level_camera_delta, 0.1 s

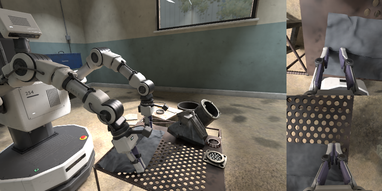R -32 377 382, 38 91 -14, -34 -1 -94, 1. L 10 384 648, 3 100 -2, -35 -1 -94, 25. Camera 814, -2 30 95, 100 6 0

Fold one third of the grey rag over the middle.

R500500500500500500499 L521491494495505487500
